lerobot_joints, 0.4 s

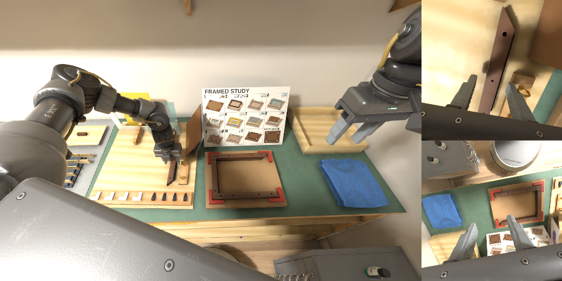R joints 133 24 -114 117 -68 33 157, 450 -170 462, 0 0 -100, -42 91 0, 50. L joints 79 41 -123 94 -51 -11 -20, 465 345 47, 0 0 -100, 32 -95 0, 50. Torso joints 834. Base. Head 20 52. Camera 121 26 763, 58 21 -79, 34 -94 0
{"right_j1.pos": 132.8, "right_j2.pos": 23.9, "right_j3.pos": -113.6, "right_j4.pos": 116.9, "right_j5.pos": -67.9, "right_j6.pos": 32.5, "right_j7.pos": 156.5, "right_grip.pos": 46, "left_j1.pos": 78.6, "left_j2.pos": 41.3, "left_j3.pos": -122.5, "left_j4.pos": 93.6, "left_j5.pos": -50.5, "left_j6.pos": -11.0, "left_j7.pos": -20.3, "left_grip.pos": 45, "t1.pos": 834.1, "forward.pos": 0.0, "left.pos": 0.0, "turn_left.pos": 0.0, "pan.pos": 19.9, "tilt.pos": 52.0}

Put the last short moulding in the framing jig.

{"right_j1.pos": 132.8, "right_j2.pos": 23.9, "right_j3.pos": -113.5, "right_j4.pos": 117.0, "right_j5.pos": -67.9, "right_j6.pos": 32.5, "right_j7.pos": 156.6, "right_grip.pos": 46, "left_j1.pos": 76.2, "left_j2.pos": 40.2, "left_j3.pos": -122.6, "left_j4.pos": 90.5, "left_j5.pos": -48.6, "left_j6.pos": -11.1, "left_j7.pos": -21.8, "left_grip.pos": 45, "t1.pos": 834.1, "forward.pos": 0.0, "left.pos": 0.1, "turn_left.pos": 0.0, "pan.pos": 19.9, "tilt.pos": 52.0}
